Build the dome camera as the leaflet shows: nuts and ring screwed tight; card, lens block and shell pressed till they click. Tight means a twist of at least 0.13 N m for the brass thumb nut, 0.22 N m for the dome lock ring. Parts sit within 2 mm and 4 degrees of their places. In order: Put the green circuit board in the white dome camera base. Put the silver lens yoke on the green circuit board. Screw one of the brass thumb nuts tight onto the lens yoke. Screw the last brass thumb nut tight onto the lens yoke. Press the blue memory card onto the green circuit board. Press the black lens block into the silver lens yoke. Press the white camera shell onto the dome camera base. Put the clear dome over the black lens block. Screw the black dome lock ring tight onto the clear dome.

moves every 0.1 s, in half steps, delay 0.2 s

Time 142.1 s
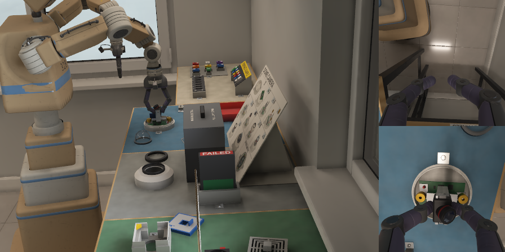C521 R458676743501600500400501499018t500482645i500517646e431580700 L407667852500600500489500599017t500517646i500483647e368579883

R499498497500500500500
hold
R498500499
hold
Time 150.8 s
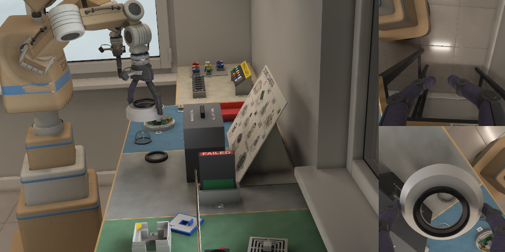C521 R455639656501600499425501566116t500433647i500566647e404564638 L407667851500600501489499599017t500517646i500483647e368579883

R530508596501448503500
R511534617502464501500
R495546627503474499500
R491548627503478499500
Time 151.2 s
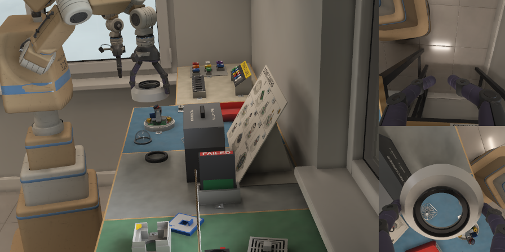C521 R459632674500600499409500542116t500433647i500566647e409556652 L407667851500600501489499599017t500517646i500483647e368579883

R491548627503478499500e545516575
R494550630502478501500e543518587
R494550630502476501500e540524597
R493550628503476499500e535530600
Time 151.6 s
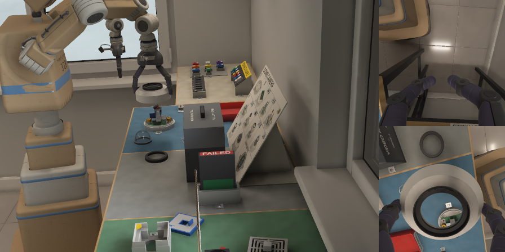C521 R458642700500600499403500526116t500433647i500566647e418559664 L407667851500600501489499599017t500517646i500483647e368579883

R493550628503478499500e529534606
R494548624503478499500
R495538601503482499500
R495528576503486499500
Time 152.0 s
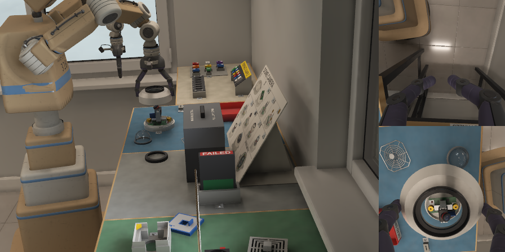C521 R457653727500600499400500509116t500433647i500566647e425565685 L407667852500600500489500599017t500517646i500483647e368579883

R496514539
hold
hold
hold
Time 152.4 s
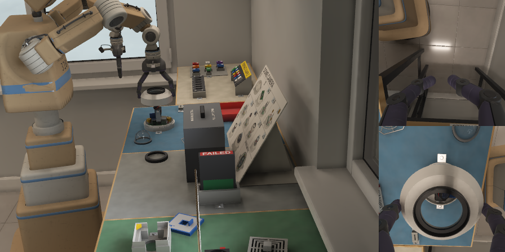C521 R457660744500600500400500499116t500433647i500566647e427570700 L407667852500600500489500599017t500517646i500483647e368579883

hold
hold
R497498495
hold
hold
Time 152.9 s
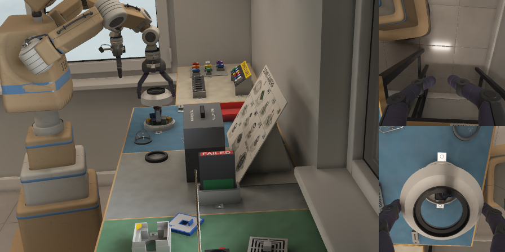C521 R457660744500600500400500499116t500433647i500566647e427570700 L407667852500600500489500599017t500517646i500483647e368579883

hold
R502504494
R503512490
R502532492
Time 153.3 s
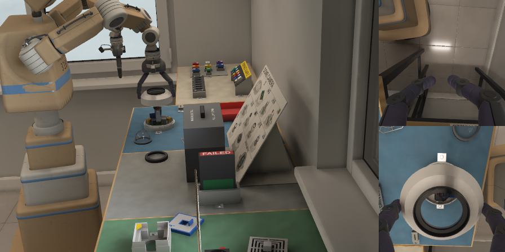C521 R457660744500600500400500499116t500433647i500566647e427570699 L407667852500600500489500599017t500517646i500483647e368579883

R499552496
R497564497
R496560499
R496550499
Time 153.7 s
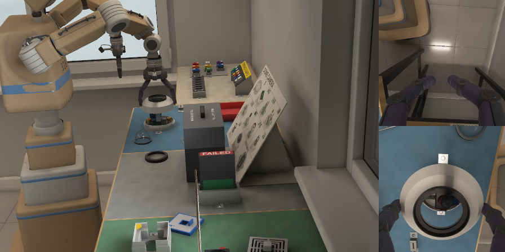C521 R458669743500600500400500499116t500433647i500566647e429574699 L407667852500600500489500599017t500517646i500483647e368579883

R497536497t500541501i500438494
R499518497
hold
hold
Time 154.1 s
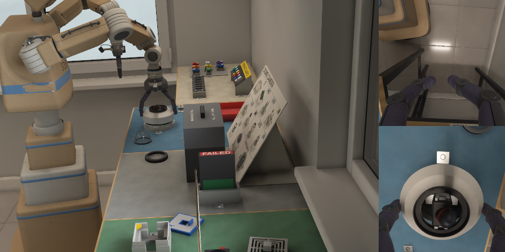C521 R457679743500600500400500499116t500433647i500565647e431582700 L407667852500600500489500599017t500517646i500483647e368579883

hold
R499498497
R499502497
R497506497
R497506497
R497506497
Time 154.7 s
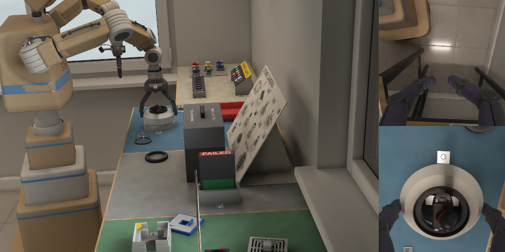C521 R458679743500600500400500499116t500433647i500565647e431583701 L407667852500600500489500599017t500517646i500483647e368579883

R499506497
R499506497
R499506497
R499508497
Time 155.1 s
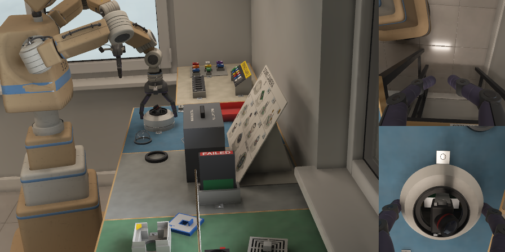C521 R458681743500600500400500499116t500433647i500565647e432584701 L407667852500600500489500599017t500517646i500483647e368579883

R499512497
R497516497e503520503
R497518497e505526504
R499498497e499498502
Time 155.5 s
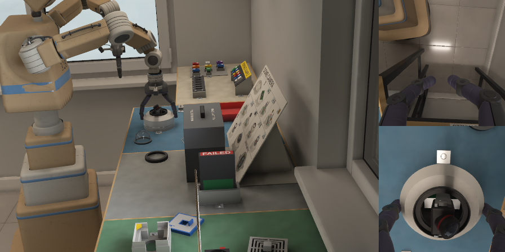C521 R458682743500600500400500499116t500433647i500566647e432584701 L407667852500600500489500599017t500517646i500483647e368579883

hold
hold
hold
hold
